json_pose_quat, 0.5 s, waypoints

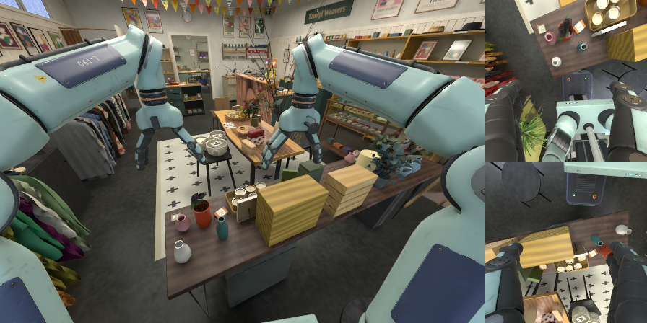R 482 -225 582, 0 0 -100, 0 100 0, 152, tips 0 -92 177, 15 90 178, -15 90 178. L 508 157 596, 0 0 -100, 0 -100 0, 152, tips 0 92 177, 15 -91 178, -15 -91 178. Camera 58 -11 877, 82 -10 -56, -12 -99 0
{"right": {"position": [0.482, -0.225, 0.582], "rotation": [0.000, 0.000, 1.000, 0.001], "gripper": 0.152, "thumb": [0.000, -0.092, 0.177], "index": [0.015, 0.090, 0.178], "middle": [-0.015, 0.090, 0.178]}, "left": {"position": [0.508, 0.157, 0.596], "rotation": [0.000, 1.000, 0.000, 0.000], "gripper": 0.152, "thumb": [0.000, 0.092, 0.177], "index": [0.015, -0.091, 0.178], "middle": [-0.015, -0.091, 0.178]}}

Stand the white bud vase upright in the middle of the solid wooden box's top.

{"right": {"position": [0.483, -0.206, 0.566], "gripper": 0.140, "thumb": [0.000, -0.081, 0.177], "index": [0.015, 0.079, 0.178], "middle": [-0.015, 0.079, 0.178]}, "left": {"position": [0.504, 0.179, 0.595]}}
